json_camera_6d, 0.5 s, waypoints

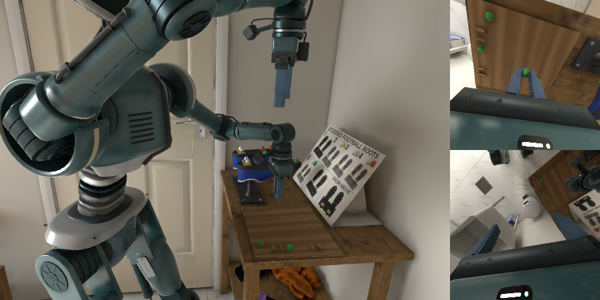R 126 -116 653, -2 95 32, 28 -30 91, 110. L 178 146 1001, -1 95 31, -11 -31 94, 17. Base. Camera 583, 2 -95 -32
{"right": {"position": [0.126, -0.116, 0.653], "rotation": [-0.959, -0.109, 0.260, 0.282, -0.300, 0.911], "gripper": 0.110}, "left": {"position": [0.178, 0.146, 1.001], "rotation": [-0.994, 0.022, -0.111, -0.113, -0.311, 0.944], "gripper": 0.017}, "base": [0.000, 0.000, 0.000]}

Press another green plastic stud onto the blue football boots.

{"right": {"position": [0.126, -0.116, 0.653], "rotation": [-0.959, -0.109, 0.261, 0.282, -0.300, 0.912], "gripper": 0.110}, "left": {"position": [0.232, 0.026, 1.141], "rotation": [-0.993, 0.021, -0.112, -0.113, -0.313, 0.943], "gripper": 0.000}, "base": [0.000, 0.000, 0.000]}
